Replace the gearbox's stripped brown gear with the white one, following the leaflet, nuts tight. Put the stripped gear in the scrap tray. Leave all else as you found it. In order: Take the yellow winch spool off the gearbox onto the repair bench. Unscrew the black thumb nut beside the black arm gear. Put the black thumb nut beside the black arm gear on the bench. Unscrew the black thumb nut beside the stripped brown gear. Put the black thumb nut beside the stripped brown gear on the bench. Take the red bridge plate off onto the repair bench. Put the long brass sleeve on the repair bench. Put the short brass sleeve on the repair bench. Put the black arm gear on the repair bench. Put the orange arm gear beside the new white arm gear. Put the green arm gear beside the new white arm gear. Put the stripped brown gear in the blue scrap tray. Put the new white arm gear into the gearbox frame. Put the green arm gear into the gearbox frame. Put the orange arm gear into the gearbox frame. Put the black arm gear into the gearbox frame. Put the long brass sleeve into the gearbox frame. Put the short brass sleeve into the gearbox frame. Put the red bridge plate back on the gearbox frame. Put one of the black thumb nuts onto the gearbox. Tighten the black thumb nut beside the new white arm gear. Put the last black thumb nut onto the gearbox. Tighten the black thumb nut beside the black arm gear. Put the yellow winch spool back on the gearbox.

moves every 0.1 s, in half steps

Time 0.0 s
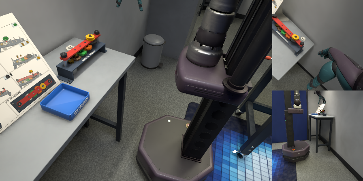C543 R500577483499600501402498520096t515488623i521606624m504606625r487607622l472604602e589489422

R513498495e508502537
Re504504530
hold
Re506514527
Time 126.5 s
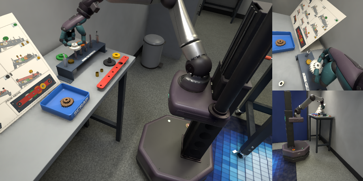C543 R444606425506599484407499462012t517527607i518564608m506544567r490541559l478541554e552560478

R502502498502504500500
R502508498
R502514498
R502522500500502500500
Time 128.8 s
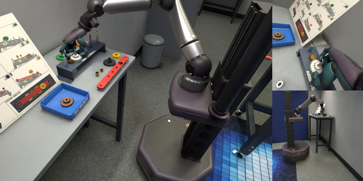C543 R444620424506599485407500464024t517519606i517574607m506544571r490540563l478541556e550562479

Rl500500502
Rr500500502
R504482499
R504452499l500499501
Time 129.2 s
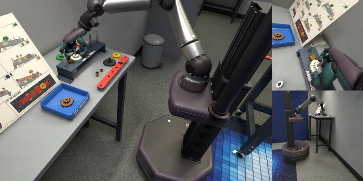C543 R444618425506599485407500464024t517520606i517574607m506544574r490540566l478541558e551562479

R502432502l501498502
R499432504l500499501
R486446513502506502500l501499501
R471464527504518501500
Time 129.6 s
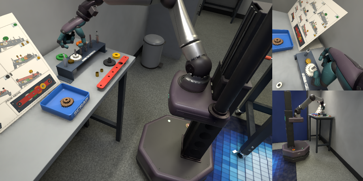C543 R442608426505599485406500466023t516520606i517574607m506544574r490540566l479539559e551559477

R455478540509530502500e457496468
R444488553513540501500e449496460
R436496556515544503500e441498453
R437502558517546503500e438500448
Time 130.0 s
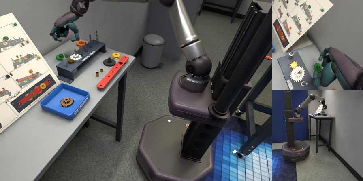C543 R432606434503600491401501487023t516520606i517574607m506544574r490540566l479539559e548556471

R440510554517546503500e436506448
R447520548515544503500
R455540540513536503500
R464566534
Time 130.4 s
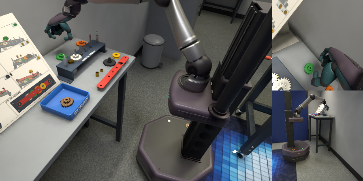C543 R423610442500600499401501511023t516520606i517574607m506544574r490540566l479539559e542554464

R475582526
R487586515
R497568505
R502540500
